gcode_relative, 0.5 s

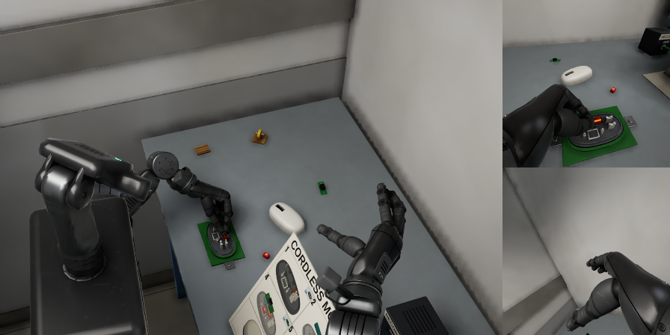R 437 -36 508, -5 98 -20, 90 13 42, 96, tips 15 -12 123, 21 106 124, 4 106 125, -13 107 122, -28 104 102. L 288 361 33, 9 -59 -80, -99 -14 0, 0, tips 16 -43 125, 17 -53 126, 6 -43 69, -10 -41 61, -21 -40 56. Base. Camera 114 -647 1300, 17 68 -72, 97 -24 0

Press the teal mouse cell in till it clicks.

T2 G91 G1 X-0.3 Y0.4 Z6.4
T2 M100 (thumb) -0.4 11.4 1.8
T2 M100 (index) -1.4 -9.3 1.7
T2 M100 (middle) 0.0 0.0 1.8
T2 M100 (ring) 0.1 0.0 0.7
T2 M100 (little) 0.0 0.7 0.8
